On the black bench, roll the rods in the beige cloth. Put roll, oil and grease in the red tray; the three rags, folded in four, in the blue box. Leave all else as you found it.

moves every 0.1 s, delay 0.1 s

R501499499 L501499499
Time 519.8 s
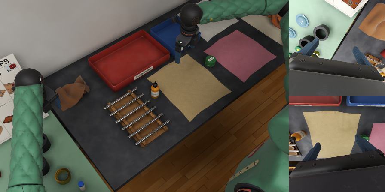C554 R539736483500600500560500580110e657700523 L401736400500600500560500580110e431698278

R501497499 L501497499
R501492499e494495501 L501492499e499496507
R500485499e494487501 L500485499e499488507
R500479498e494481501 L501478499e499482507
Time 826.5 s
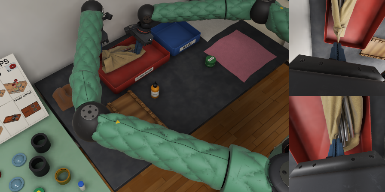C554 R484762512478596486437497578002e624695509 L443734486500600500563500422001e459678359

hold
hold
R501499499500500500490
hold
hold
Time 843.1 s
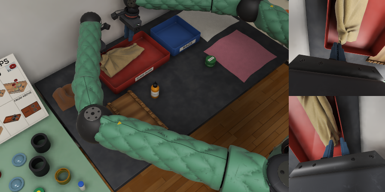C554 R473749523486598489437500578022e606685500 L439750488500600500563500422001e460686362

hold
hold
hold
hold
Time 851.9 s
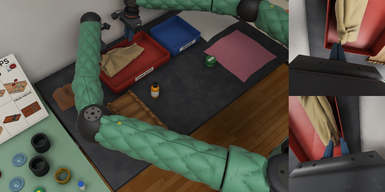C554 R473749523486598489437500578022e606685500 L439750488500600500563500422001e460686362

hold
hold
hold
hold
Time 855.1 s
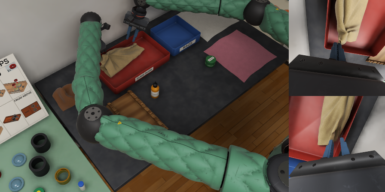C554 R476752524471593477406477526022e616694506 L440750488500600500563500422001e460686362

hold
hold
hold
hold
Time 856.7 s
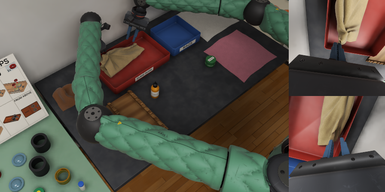C554 R476752524471593477406477526022e616694506 L440750488500600500563500422001e460686362

hold
hold
hold
hold
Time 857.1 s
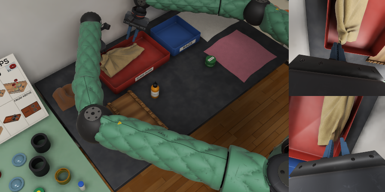C554 R476752524471593477406477526022e616694506 L439750488500600500563500422001e460686362

hold
hold
hold
hold
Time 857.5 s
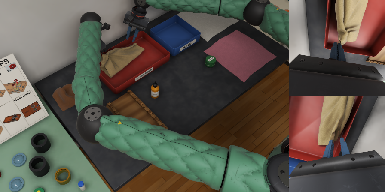C554 R476752524471593477406477526022e616694506 L440750488500600500563500422001e460686362

hold
hold
hold
hold
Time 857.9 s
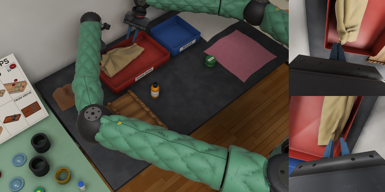C554 R476752524471593477406477526022e616694506 L440750488500600500563500422001e460686362

hold
hold
hold
hold
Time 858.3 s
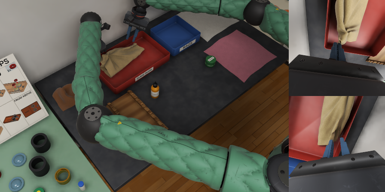C554 R476752524471593477406477526022e616694506 L440750488500600500563500422001e460686362

hold
R501498500500501500491
R500498500501503499500
R498497501502506497500
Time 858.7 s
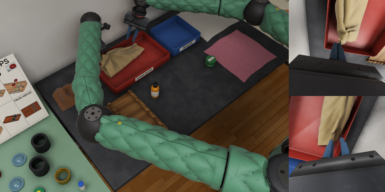C554 R476752524471593477406477526022e616694506 L440750488500600500563500422001e460686362

R497497501502509495500
R496497501503512494500
R496497501504513494500
R496497501504513493500
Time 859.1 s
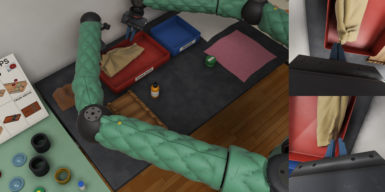C554 R474752524474595483409482538013e613692504 L439750488500600500563500422001e460686362

R496498502503513493500
R495497501503513493500e468495478
R496497501504513493500e468495478
R496496500504514493500e467496476
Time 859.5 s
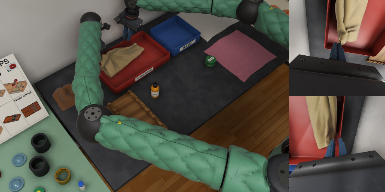C554 R471751525482598492417489555013e606687500 L439750488500600500563500422001e460685362

R496499500504514493500
R495500501504513494500
R496505500503513495500
R498508500502511496500
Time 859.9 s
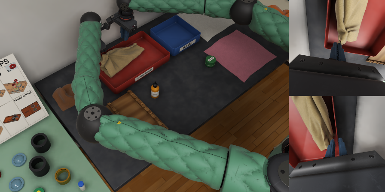C554 R468752526492600501429494570013e597684494 L439750488500600500563500422001e460685362

R499511499502507498500
R501512500
R502512500
R502511499
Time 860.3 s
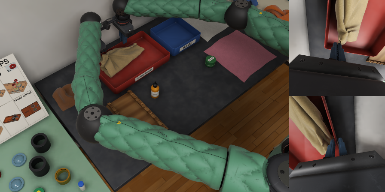C554 R467757526496600504438495578013e592686490 L439750488500600500563500422001e460685362

R502509498
R502505499
R502502499
R502500499
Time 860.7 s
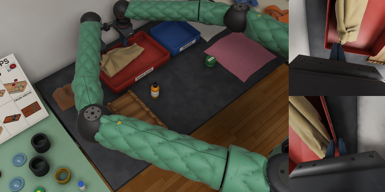C554 R467762526496600504437495578013e592689489 L439750488500600500563500422001e460685362

R502499499
hold
hold
hold
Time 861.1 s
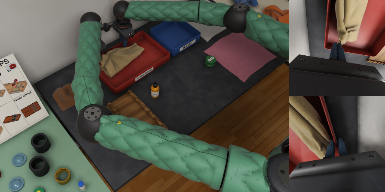C554 R467762526496600504437495578013e592690489 L439750488500600500563500422001e460685362

hold
hold
hold
hold
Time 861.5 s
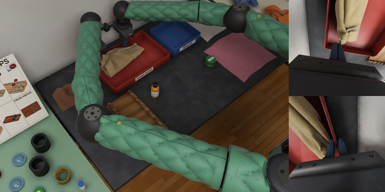C554 R467762526496600504437495578013e592690489 L439750488500600500563500422001e460685362

hold
hold
hold
hold
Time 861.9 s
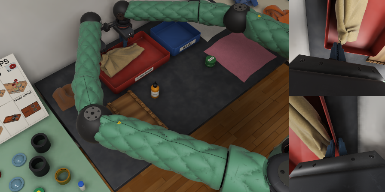C554 R467762526496600504437495578013e592690489 L440750488500600500563500422001e460685362

hold
hold
hold
hold
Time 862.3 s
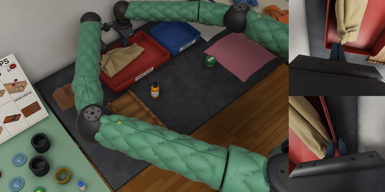C554 R467762526496600504437495578013e592690489 L439750488500600500563500422001e460685362

hold
hold
hold
hold
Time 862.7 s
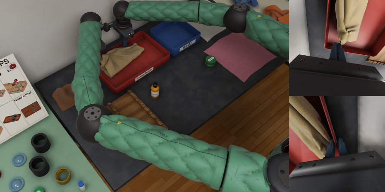C554 R467762526496600504437495578013e592690489 L439750488500600500563500422001e460685362

hold
hold
hold
hold
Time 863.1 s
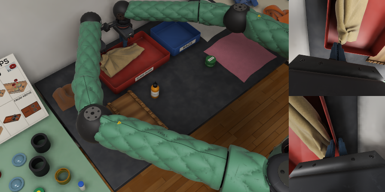C554 R467762526496600504437495578013e592690489 L440750488500600500563500422001e460685362

hold
hold
hold
hold
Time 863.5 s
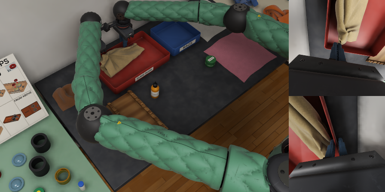C554 R467762526496600504437495578013e592690489 L439750488500600500563500422001e460685362

hold
hold
hold
hold
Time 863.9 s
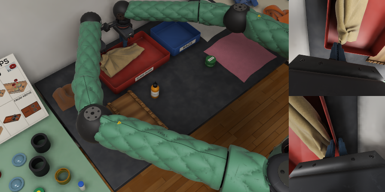C554 R467762526496600504437495578013e592690489 L439750488500600500563500422001e460685362

hold
hold
R502499499
hold
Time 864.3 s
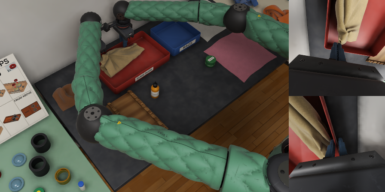C554 R467762526496600504437495578013e592690489 L439750488500600500563500422001e460685362

R502501499
R502502499
R502503499
R503504499
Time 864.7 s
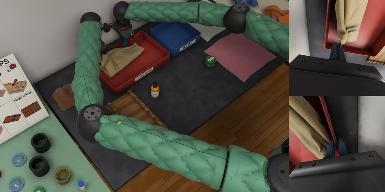C554 R467763526496600504437495578013e592690489 L439750488500600500563500422001e460685362

R503504499
R502503500
R502501499
hold
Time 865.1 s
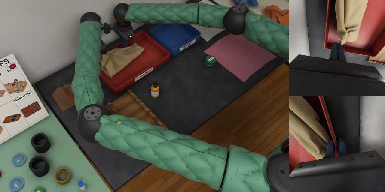C554 R467766526496600504437495578013e591692488 L440750488500600500563500422001e460685362

hold
hold
hold
R503500500
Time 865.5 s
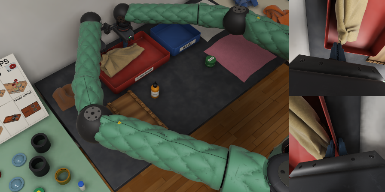C554 R467766526496600504437495578013e592692488 L440750488500600500563500422001e460685362

R504500501
R505500502
R506500503e487504488
R508500505
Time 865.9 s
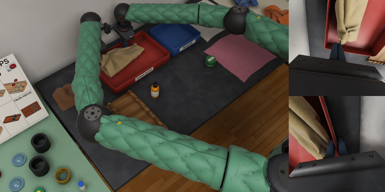C554 R468766526496600504437495578013e592692489 L439750488500600500563500422001e460685362

R508500505
R509500505
R509500506
R510500506
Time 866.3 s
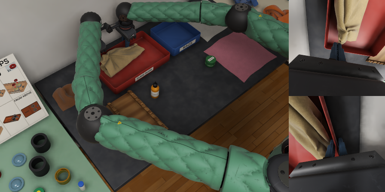C554 R470766528496600504437495578013e594691491 L439750488500600500563500422001e460685362

R509500505
R509500505
R509500505
R509500506
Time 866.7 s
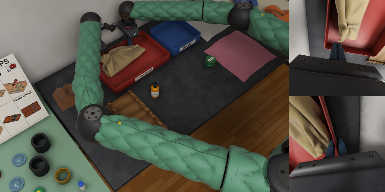C554 R473766530496600504437495578013e597691493 L440750488500600500563500422001e460685362

R509500506
R509500505
R509500505
R509500505
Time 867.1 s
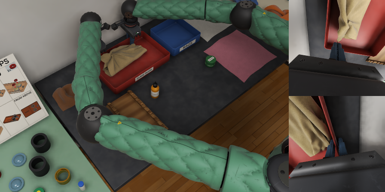C554 R476766533496600504437495578013e600691495 L440750488500600500563500422001e460685362

R508500505
R506500503
R505500502
hold
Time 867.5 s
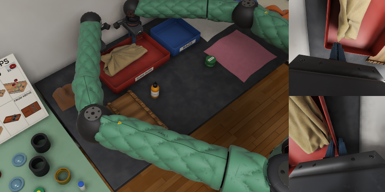C554 R478766535496600504437495578013e602691497 L440750488500600500563500422001e460685362

hold
R502500499
hold
hold
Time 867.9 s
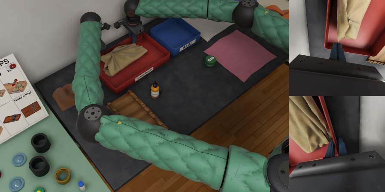C554 R478766535496600504437495578013e602691497 L440750488500600500563500422001e460685362

hold
hold
hold
hold
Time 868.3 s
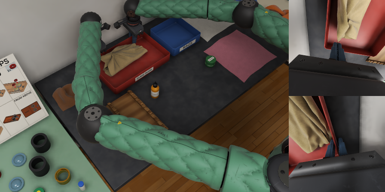C554 R478766535496600504437495578013e602691497 L440750488500600500563500422001e460685362

hold
hold
hold
hold
